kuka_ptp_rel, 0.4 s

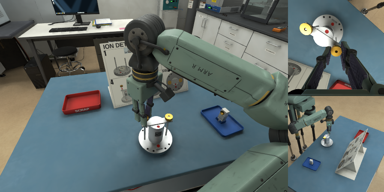R joints 77 104 -56 125 -58 108 -161, 539 -60 153, 0 0 -100, -62 79 0, 23. Torso joints 529. Base. Head -9 40. Camera 240 -13 489, 76 -11 -64, -15 -99 0

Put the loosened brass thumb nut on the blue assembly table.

PTP_REL {A1 -0.53, A2 1.31, A3 1.92, A4 -2.16, A5 1.75, A6 1.61, A7 -0.14}
GRIP(14.2)
